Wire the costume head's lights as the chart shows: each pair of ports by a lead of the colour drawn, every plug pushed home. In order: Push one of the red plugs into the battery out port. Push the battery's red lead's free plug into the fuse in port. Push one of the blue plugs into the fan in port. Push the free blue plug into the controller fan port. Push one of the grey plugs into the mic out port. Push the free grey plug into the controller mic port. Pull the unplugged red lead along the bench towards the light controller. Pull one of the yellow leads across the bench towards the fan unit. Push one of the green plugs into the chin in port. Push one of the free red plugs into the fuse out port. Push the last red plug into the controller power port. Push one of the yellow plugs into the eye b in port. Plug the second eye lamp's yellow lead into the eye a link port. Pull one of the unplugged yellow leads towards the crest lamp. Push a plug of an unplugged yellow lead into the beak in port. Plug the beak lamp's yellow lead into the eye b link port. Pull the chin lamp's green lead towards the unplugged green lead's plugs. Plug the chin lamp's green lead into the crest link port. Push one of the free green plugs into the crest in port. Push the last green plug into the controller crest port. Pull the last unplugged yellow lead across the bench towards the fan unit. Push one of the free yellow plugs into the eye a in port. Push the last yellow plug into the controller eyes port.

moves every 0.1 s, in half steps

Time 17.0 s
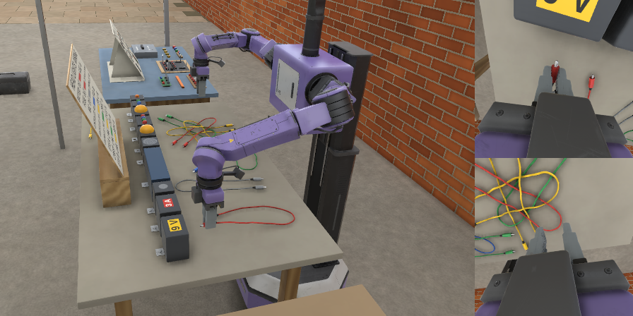C528 R468659691500600500470500595030e520610757 L488678482501600501467500594011e564596504

L466542474
L480528491
L491514496
hold
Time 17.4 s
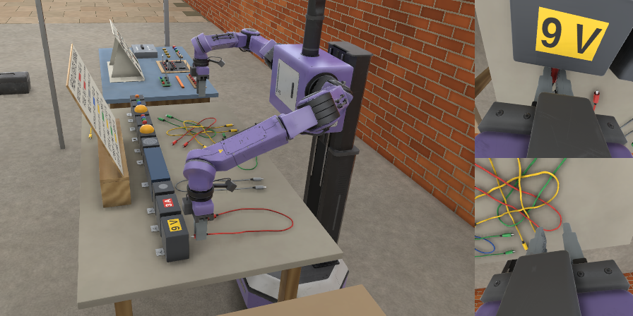C528 R468659691500600500470500595030e520610757 L483684479500600500470500595011e557599505

L500502500
hold
hold
hold
L496500498500502500500
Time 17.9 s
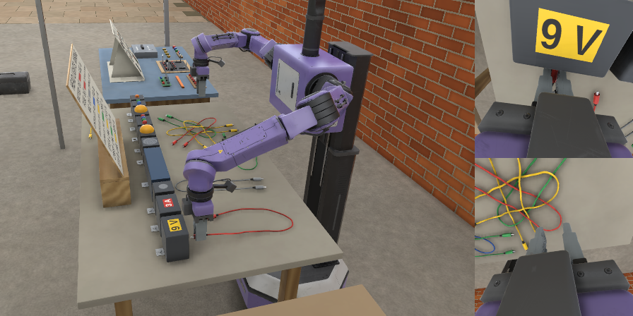C528 R468659691500600500470500595030e520610757 L483684479500600500470500595011e557599505

L491500496
L485500495
L482500494
L481500495
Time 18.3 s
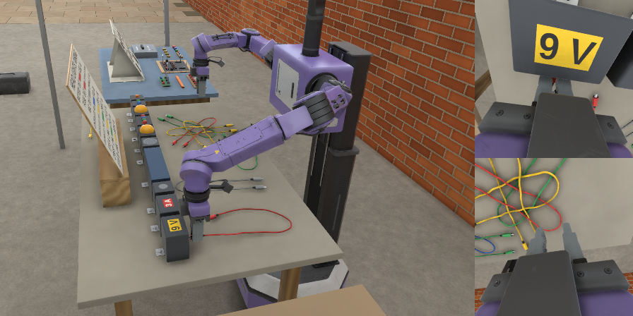C528 R468659691500600500470500595030e520610757 L480684478500600500471500596011e554600506

L482500494
L482498494
L480500494
hold
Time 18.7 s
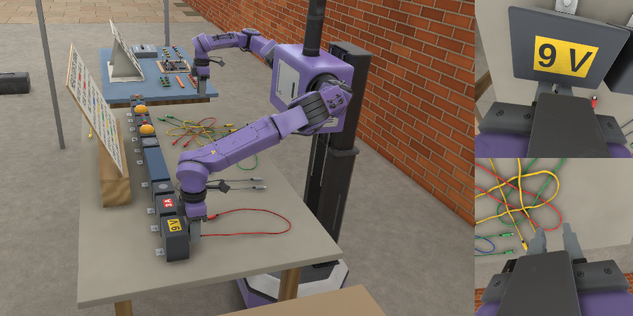C528 R468659691499600500470500595030e520610757 L479684478501600500471500596011e551601508

hold
hold
L481500493
R497502499 L477500493
hold
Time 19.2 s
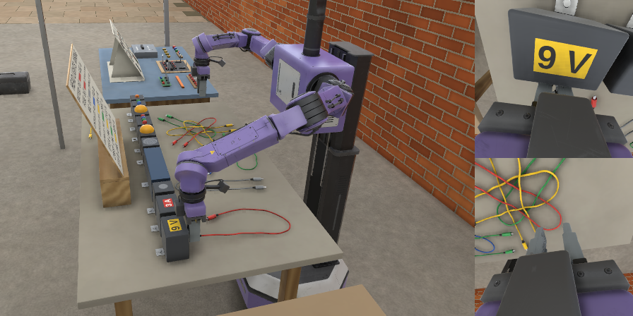C528 R469658691499600500470500595030e520610757 L479684477502600500471500596011e549601508

hold
R493502497 L485500495
hold
hold
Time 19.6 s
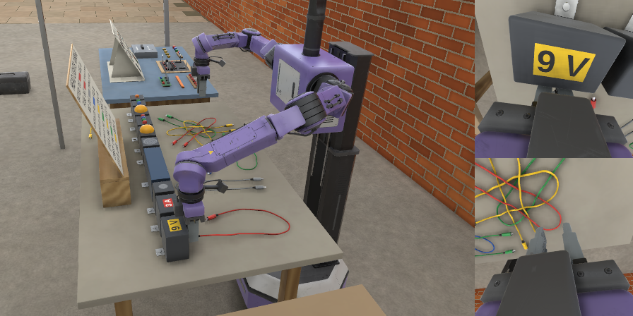C528 R469659691499600500470500595030e520610757 L478684477502600500471500596011e549601508

L484500493
L482500494
hold
hold
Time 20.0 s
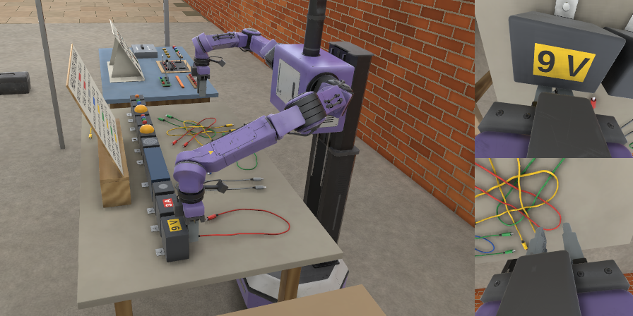C528 R469659692499600500470500595030e520610757 L478684477502600500471500596011e548602509

L490500495
L496500498500498504516e514500492
L497500499e518500491
R499500498 L499500498499500503500
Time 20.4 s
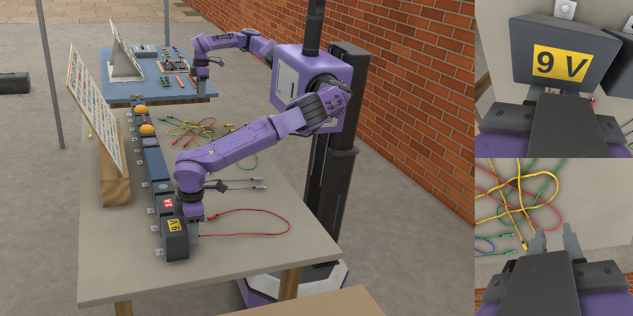C528 R468659691500600500470500595030e521610757 L477684477500600500470500596027e550601508

hold
R501498497
L502498499500500500500
L503492501
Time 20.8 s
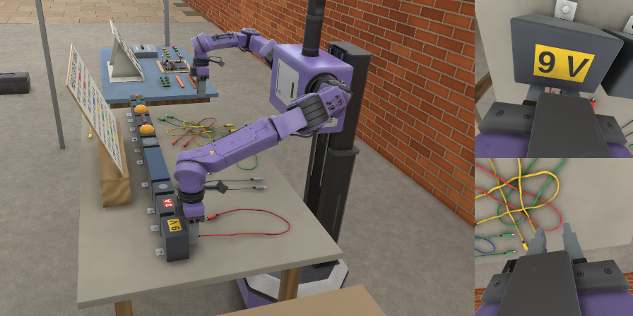C528 R468659691500600500470500595030e520610757 L477684477500600500471500596027e551601507

L509470504
L517448513500496500500
R501500502 L526440543500482500500
L534448575500468500503
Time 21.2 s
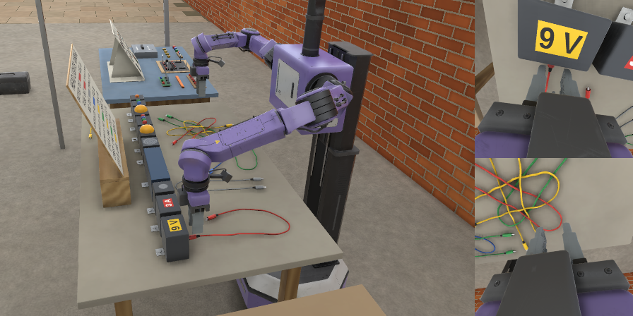C528 R468659691500600500470500595030e520610757 L481676481500600500465500594027e556597506

L537470604500454500500e562460490
L537490618500446500500
L536502616502446499500
L531506605502450499500
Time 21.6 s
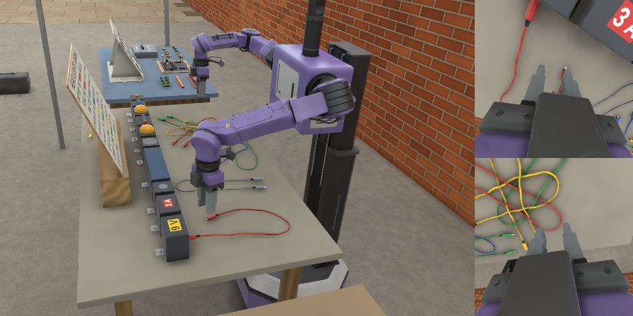C528 R468659691500600500470500595030e520610757 L486674498499600499442500581030e565590505

L524506581502462499500
L516504558502472499500
L508502533e503496501
R500500500
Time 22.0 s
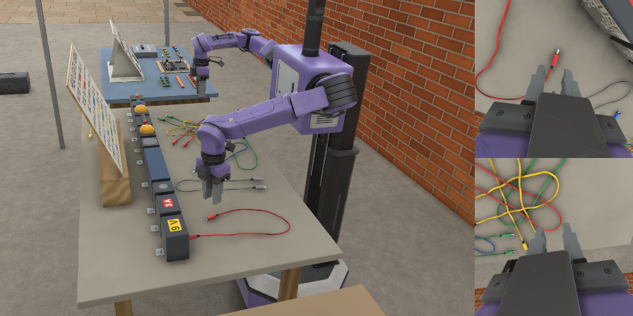C528 R468659691500600500470500595030e520610757 L490674510500600500427500568030e567586506

hold
hold
L503520501500508500500
L504542502500518500500
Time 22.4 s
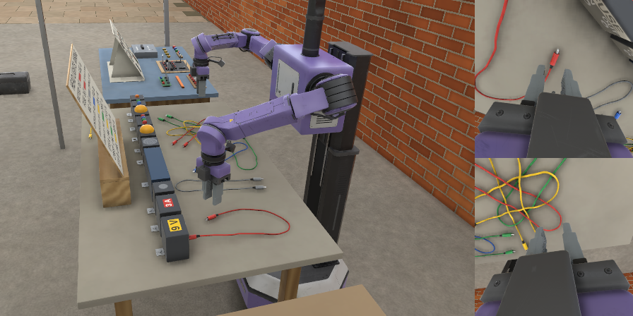C528 R468659691500600500470500595030e520610757 L490676510500600500429500570030e567587506

L505566504500524500500
L503576505500524500500
L502570503500518500500e481530495
L501554502
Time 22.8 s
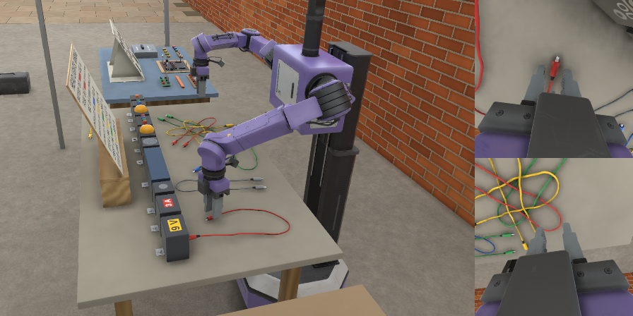C528 R468659691500600500470500595030e520610757 L490688511500600500438500579030e563591505

L501532502
L501518502
hold
L500502500500500500470
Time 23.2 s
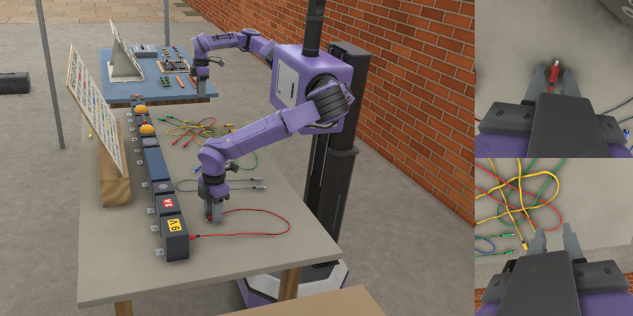C528 R468659691500600500470500595030e520610757 L490692511500600500439500579030e562593505

hold
hold
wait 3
L500496500
L502476499
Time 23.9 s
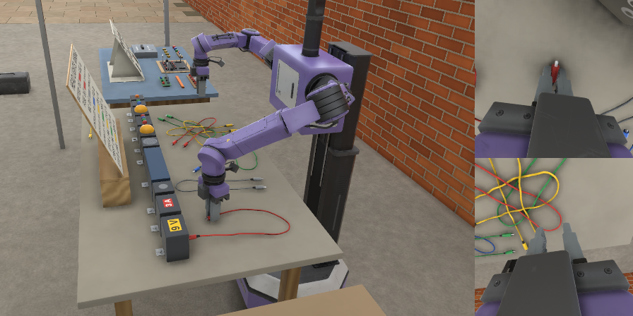C528 R468659691500600500470500595030e520610757 L490691511500600500439500579011e562593505

L499450498
L495424491500508500500
L484414482500520500500e517482501
L467434461500538500500e498498501
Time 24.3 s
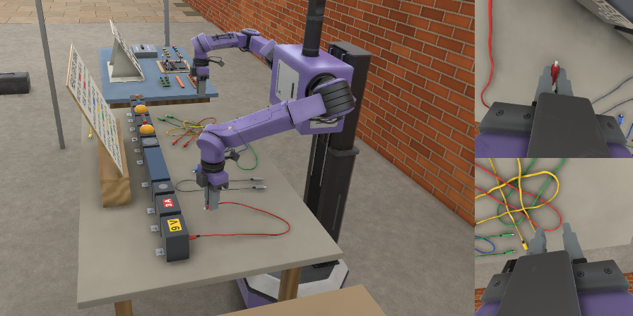C528 R468659691500600500470500595030e520610757 L489679509499600500445500583011e565590505

L453468446502550499500
L446510446500548500500
L447538455500536500500
L457546472498520501500
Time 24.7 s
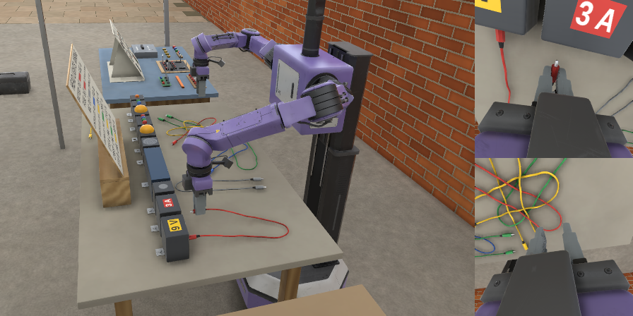C528 R468659691500600500470500595030e520610757 L480680500501600501468499595011e559593506

L470540485
L484524493
hold
hold
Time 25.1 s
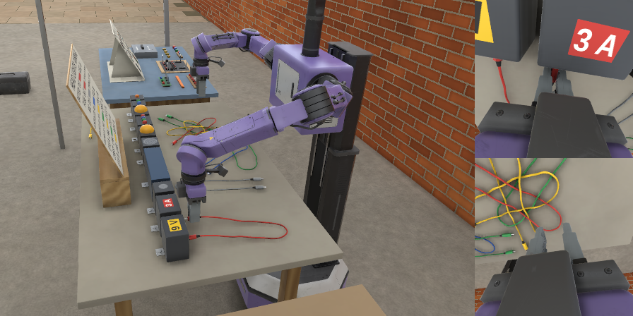C528 R468659691500600500470500595030e520610757 L477684499500600500470500595011e553595508

hold
L493500500
L487500498
L482500497
L484500496
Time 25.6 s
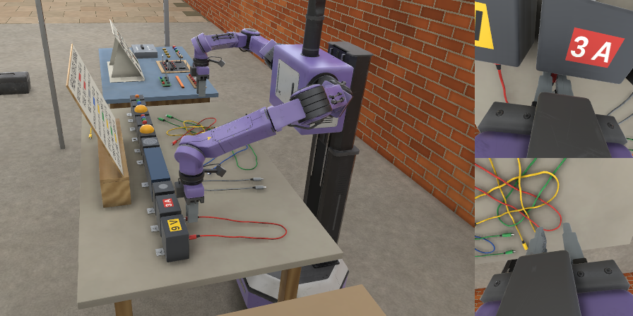C528 R468659691500600500470500595030e520610757 L475684498500600500470500595011e552596508

L484502496
L482500494
L482498494
L480500494
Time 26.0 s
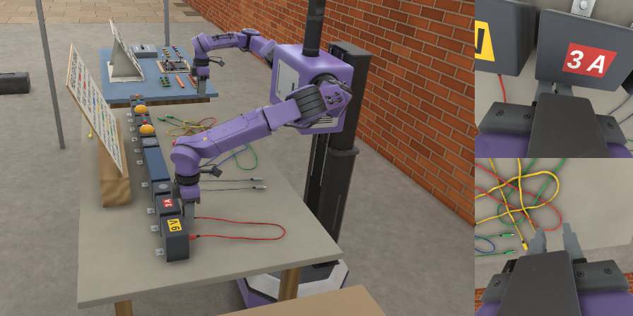C528 R468659691500600500470500595030e520610757 L473685498500600500470500595011e549597510

hold
hold
hold
hold
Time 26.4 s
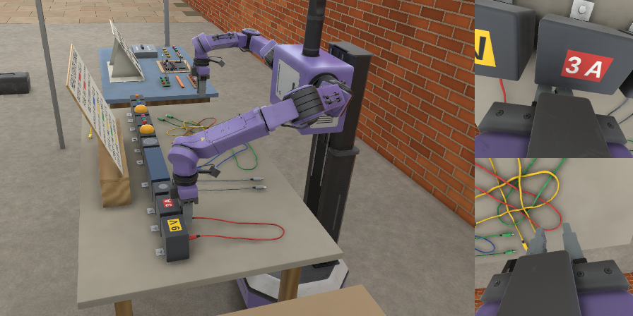C528 R468659691499600500470500595030e520610757 L472685497501600500470500595011e547597510

hold
L488500496
L484500496
hold
L485500495
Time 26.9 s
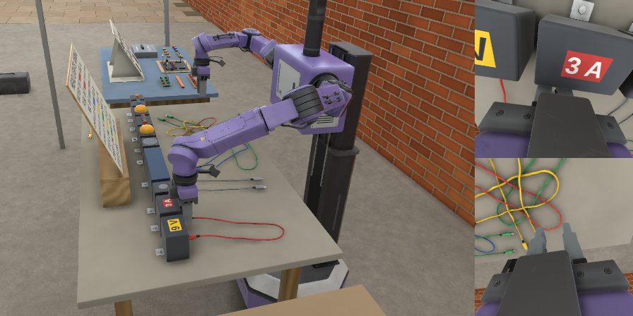C528 R469658691499600500470500595030e520610757 L472684497501600500470500595011e547597511

L491500496
L497500499499500503516
hold
hold
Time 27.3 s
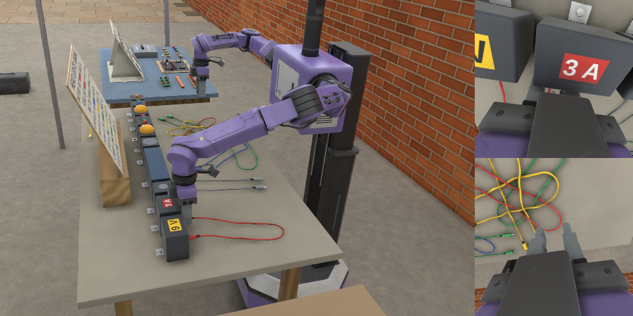C528 R468659691500600500470500595030e520610757 L471684498500600500470500595027e547597510

L503500501
hold
L502498499
L502490499
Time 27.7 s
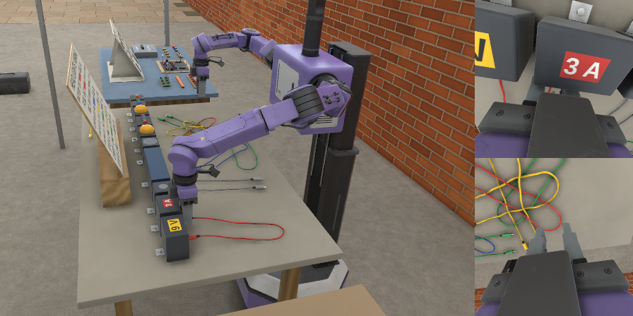C528 R468659691500600500470500595030e520610757 L471684497500600500470500595027e548597510

L509466504e521488492
L516444518500496500500
L516438558500488500500
L514448599500478500500
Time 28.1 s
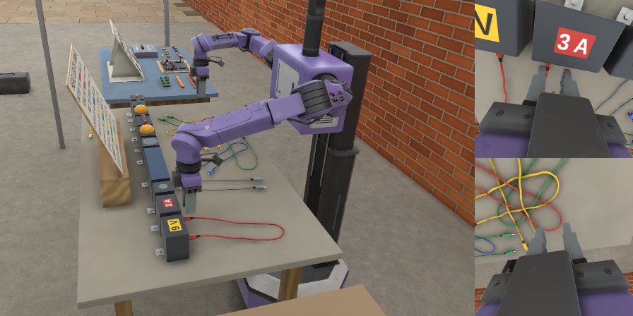C528 R468659691500600500470500595030e520610757 L473677501500600500468500595027e552593509

L504470633500472500500e500454519
L499488648500468500500e480458529
L496500655502466499500e465460538
L495504657502464499503e455460549
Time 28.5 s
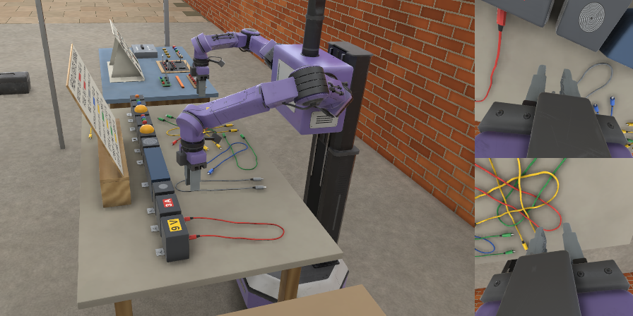C528 R468659691500600500470500595030e520610757 L473673528499600500449500586027e550585513

L495504657502464499500e447460558
L495506657502464499500e443462568
L495504657502464499500e443464575
L494504656500464500500e442468582
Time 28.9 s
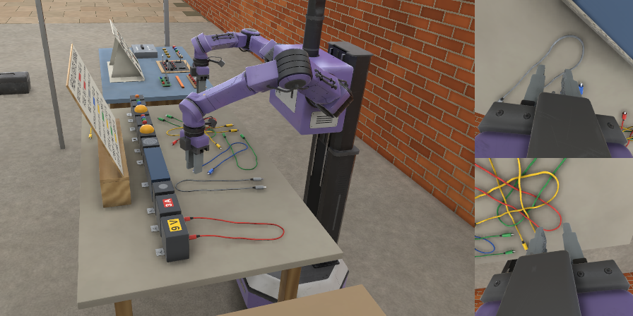C528 R468659691500600500470500595030e520610757 L473674556500600500431500573030e540578525

L494502649501466502500e446474584
L495502634501470502500e451480581
L496502605503476501500
L498502574502484499500
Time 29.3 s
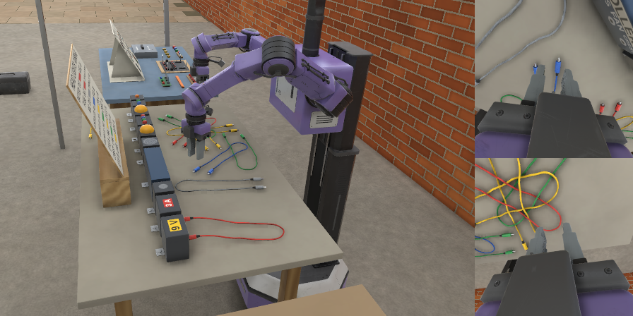C528 R468659691500600500470500595030e520610757 L472674578500600499420500559030e532573539

L499502540
hold
hold
hold
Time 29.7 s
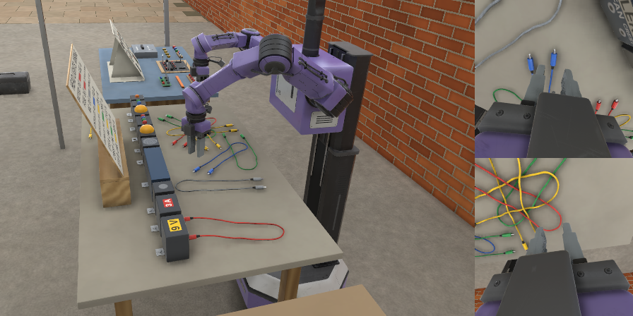C528 R468659691500600500470500595030e520610757 L472675581500600500418500558030e530573543

L501520502501494502500
L505542504501490502500
L507566508501488502500
L506574506500490500500e473530514
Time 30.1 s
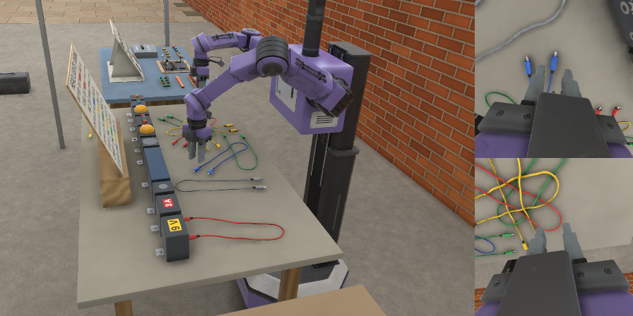C528 R468659691500600500470500595030e520610757 L472681582500600500416500554030e528575544

L503566505500492500500e474532511
L501550502e480528505
L501532502
L502518499
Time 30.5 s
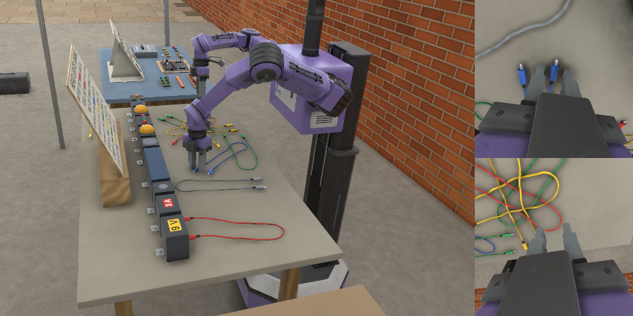C528 R468659691500600500470500595030e520610757 L473690583500600500414500551030e524580546

hold
L500502500500500500470
hold
hold
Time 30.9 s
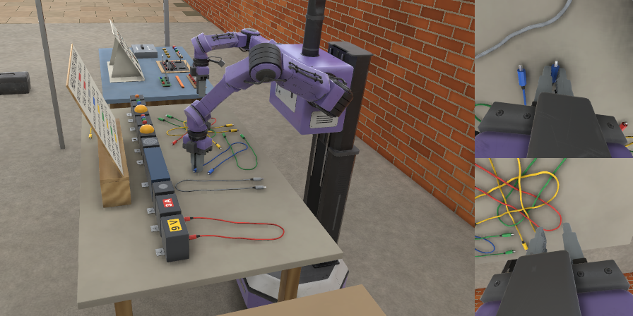C528 R468659691500600500470500595030e520610757 L473692583500600500414500551011e523580546

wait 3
L500494500
L500470500
L498442501500502500500
L487418513500514500500
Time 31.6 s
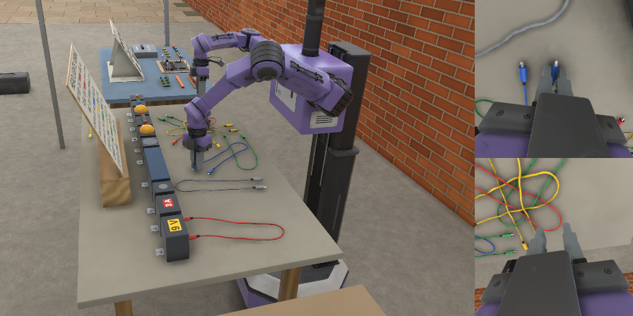C528 R468659691500600500470500595030e520610757 L473687583500600500414500551011e525578546

L472412527500530500500e512484497
L446434547500550500500e487514510
L425466562500566500500e463544527
L415492573500576500500e446564547
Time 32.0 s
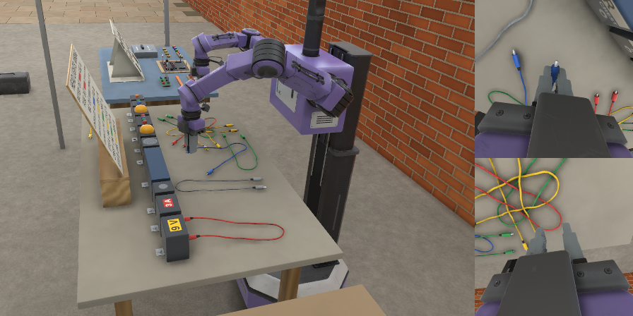C528 R468659691500600500470500595030e520610757 L467675588500600500426500567011e524578547

L411504573500578500500e444576555
L417522560501566502500
L426538540499550503500
L443548518499530503500
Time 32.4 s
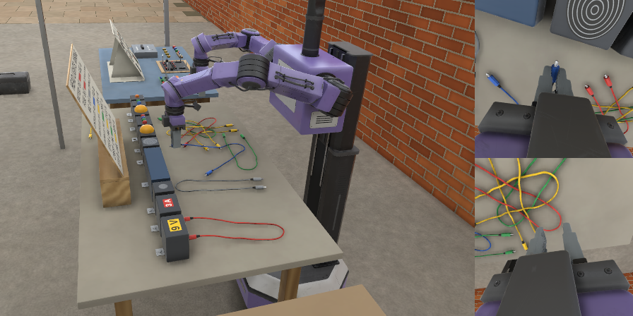C528 R468659691500600500470500595030e520610757 L450678600501600500464500593011e515592557

L458546504
L477532497
hold
hold
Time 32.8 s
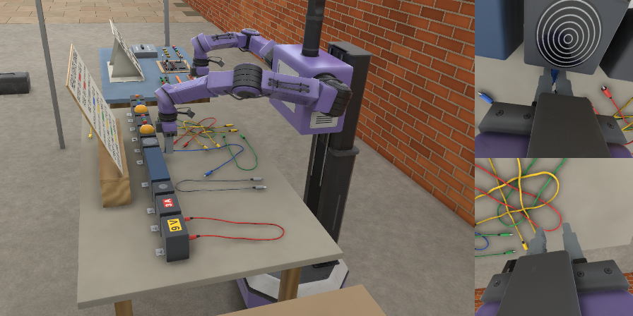C528 R468659691500600500470500595030e520610757 L445684601500600500470500595011e513599561

hold
hold
L493500497501500497500
L488500496503500493500
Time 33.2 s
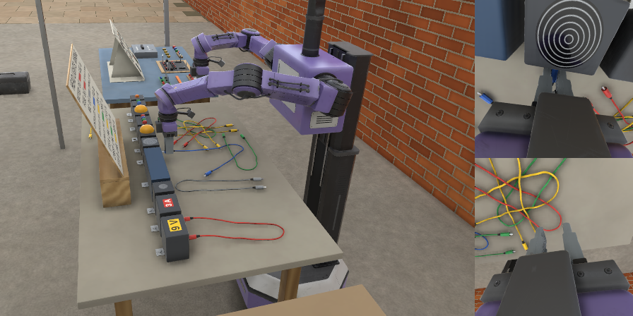C528 R468659691500600500470500595030e520610757 L445684601500600500470500595011e513599561

L485500495
L484500493
L482500494
L482500494
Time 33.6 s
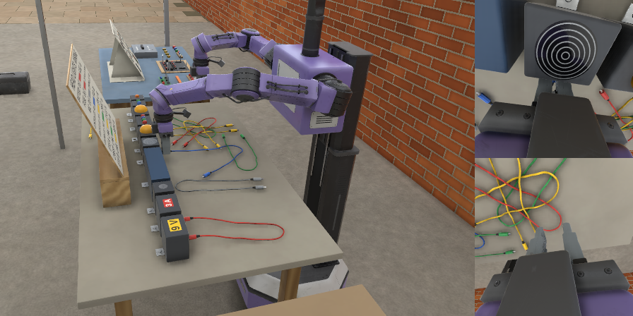C528 R468659691500600500470500595030e520610757 L442684600503600502470499595011e512602563

L481498493
L479500492
hold
hold
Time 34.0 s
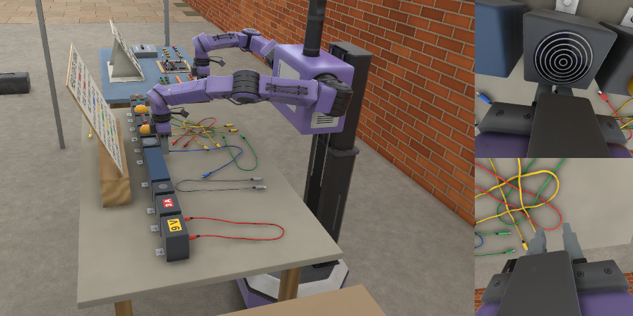C528 R469658691499600500470500595030e520610757 L441684599504600502470500596011e511605565

hold
hold
L479500492
L476500491
hold
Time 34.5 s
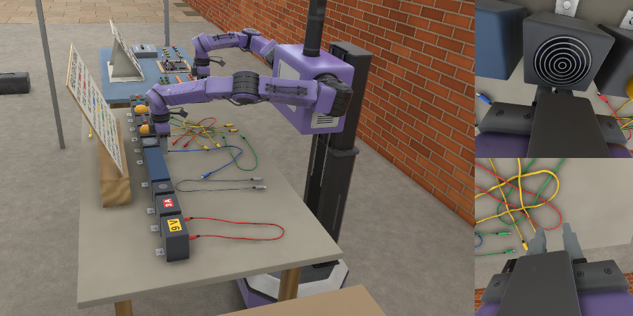C528 R469658691499600500470500595030e520610757 L440684599504600502470500596011e511606566

hold
hold
hold
L488500496
L493500497499500505516
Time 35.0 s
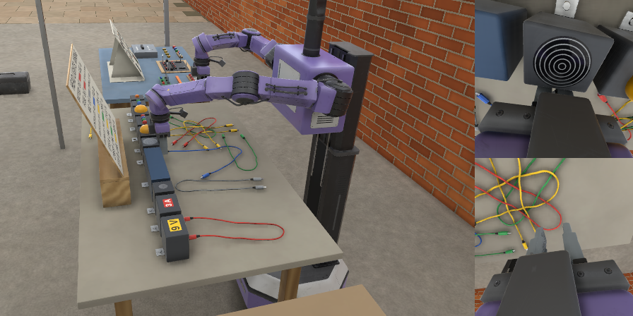C528 R469658691499600500470500595030e520610757 L440684599504600502470500596011e511606566

L496500498
L496500498499500503500
hold
hold
L498496497
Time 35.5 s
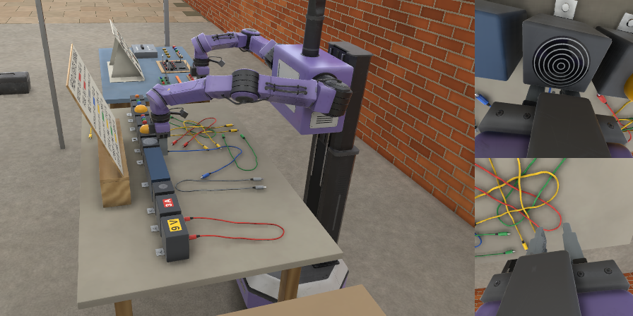C528 R468659691500600500470500595030e520610757 L440684599502600501470500596027e511604565

L501490497
L508468498
L521448496500496500500e511456472
L550440482500486500500e526428442
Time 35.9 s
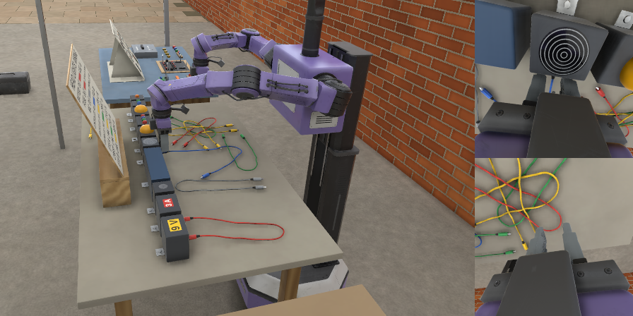C528 R468659691500600500470500595030e520610757 L442678599502600501469500595027e512600563

L578450459498476501500e541412417
L600468437498466501500e556408403
L610488423500460500503
L615502416500456500500
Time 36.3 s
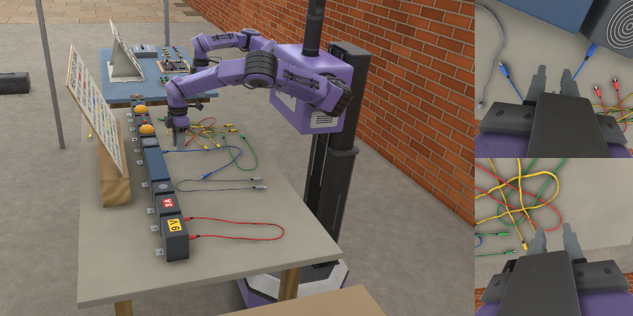C528 R468659691500600500470500595030e520610757 L458673588500600501451500587027e520585548

L612506415500456500500
L607506421500458500500e574448429
L596506430500462500500e569460440
L574504445499470498500e555474455
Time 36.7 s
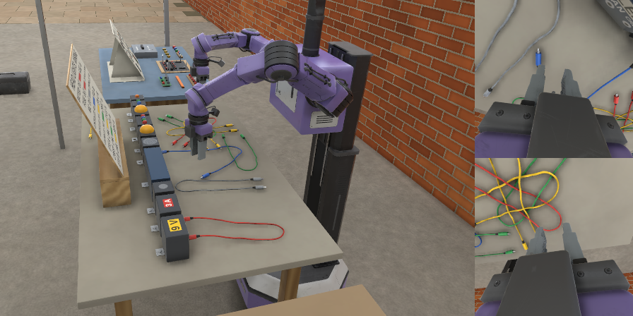C528 R468659691500600500470500595030e520610757 L476674575499600501431499573030e533575535

L552504462499480498500
L528502481
hold
hold
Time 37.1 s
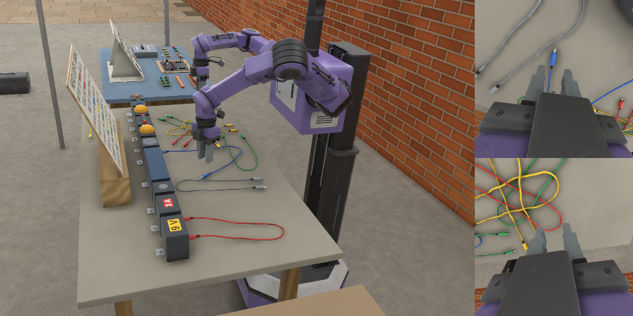C528 R468659691500600500470500595030e520610757 L481674571500600500427499568030e538573531

hold
L501500497
hold
hold
L500500500
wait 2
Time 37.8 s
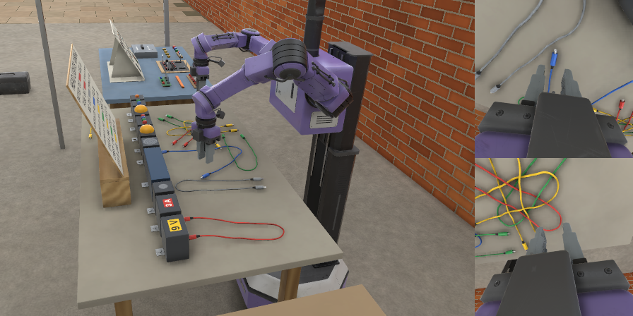C528 R468659691500600500470500595030e520610757 L481675571500600500427500568030e538573531

L504522502
L506544506
L507568508
L504574507498502501500e467530511
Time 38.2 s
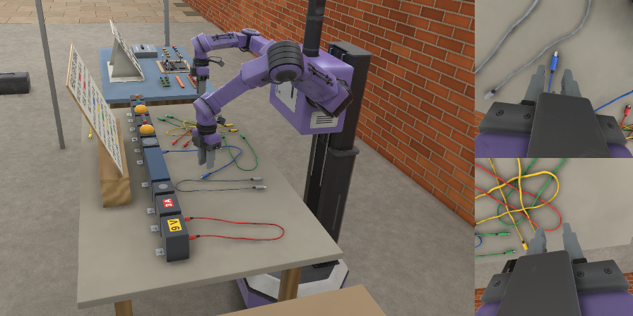C528 R468659691500600500470500595030e520610757 L482683572500600500427500568030e535575533

L505568504
L503550501
L500530500
L500516500
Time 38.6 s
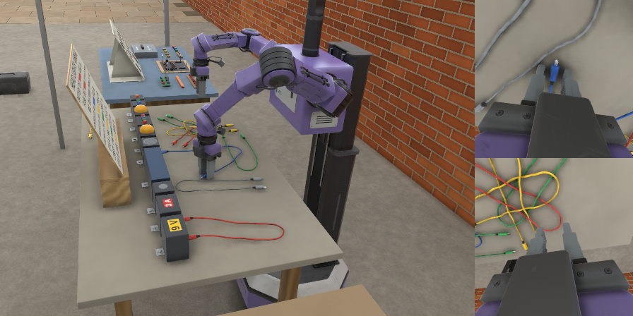C528 R468659691500600500470500595030e520610757 L482691572500600499427500569030e531579534

hold
L500504500500500500470
hold
L500500500
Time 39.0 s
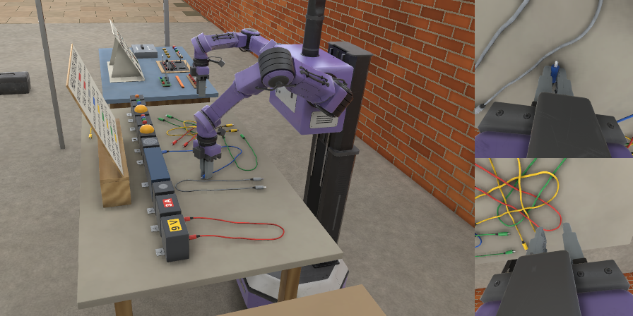C528 R468659691500600500470500595030e520610757 L482692572500600499427500569011e530580534

hold
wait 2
L500494500
L500468500
L497438502500502500500e528474488
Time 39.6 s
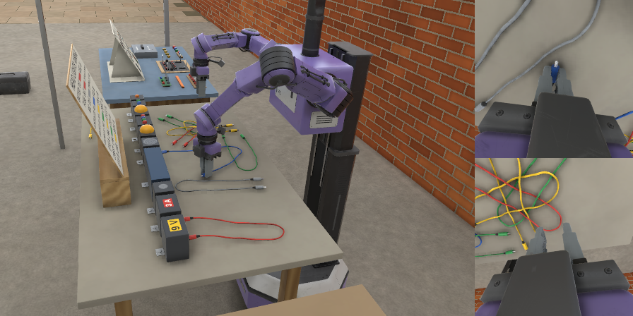C528 R468659691500600500470500595030e520610757 L482689572500600500427500569011e531579534

L478416502500516500500
L451412504500532500500
L417438506500552500500
L392474507500566500500
